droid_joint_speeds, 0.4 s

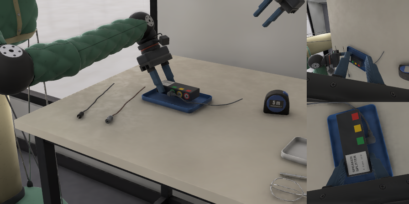R joints 67 5 -91 103 -143 95 94, 652 247 38, 49 1 -87, 3 -100 0, 50. L joints 108 -8 130 62 37 102 -132, 858 458 244, -61 -13 -78, 79 -10 -60, 34. Torso joints 736. Camera 1467 -789 547, -59 70 -39, 77 64 -2

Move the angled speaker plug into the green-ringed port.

[-0.03, 0.00, -0.02, -0.03, -0.03, -0.03, 0.00, 0.64, 0.00, 0.00, 0.00, 0.00, 0.00, 0.00, 0.00, 0.69, 0.000]
